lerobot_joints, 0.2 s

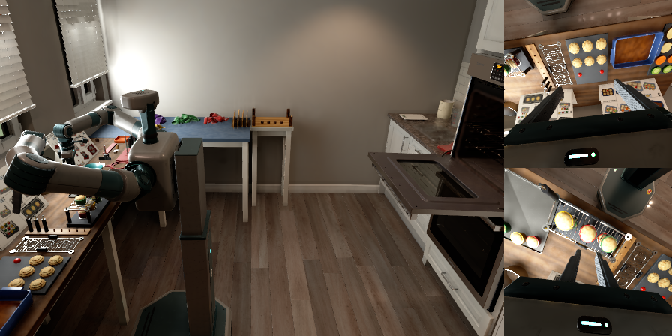R joints 101 43 -92 117 100 -92 56, 526 -197 220, -1 0 -100, -29 96 0, 36. L joints 146 55 -120 132 -74 77 -110, 479 271 356, 33 -1 -94, 1 100 0, 126. Torso joints 748. Base. Camera -367 1487 1057, -1 -91 -42, -100 1 1
{"right_j1.pos": 101.4, "right_j2.pos": 43.4, "right_j3.pos": -92.2, "right_j4.pos": 117.0, "right_j5.pos": 100.3, "right_j6.pos": -91.5, "right_j7.pos": 56.4, "right_grip.pos": 28, "left_j1.pos": 146.0, "left_j2.pos": 54.8, "left_j3.pos": -120.4, "left_j4.pos": 132.4, "left_j5.pos": -74.2, "left_j6.pos": 76.8, "left_j7.pos": -109.9, "left_grip.pos": 99, "t1.pos": 747.6, "forward.pos": 0.0, "left.pos": 0.0, "turn_left.pos": 0.0}

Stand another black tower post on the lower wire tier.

{"right_j1.pos": 98.5, "right_j2.pos": 35.2, "right_j3.pos": -93.0, "right_j4.pos": 110.1, "right_j5.pos": 97.1, "right_j6.pos": -89.1, "right_j7.pos": 57.5, "right_grip.pos": 28, "left_j1.pos": 146.0, "left_j2.pos": 54.8, "left_j3.pos": -120.4, "left_j4.pos": 132.4, "left_j5.pos": -74.2, "left_j6.pos": 76.8, "left_j7.pos": -110.0, "left_grip.pos": 99, "t1.pos": 747.6, "forward.pos": 0.0, "left.pos": 0.1, "turn_left.pos": 0.0}
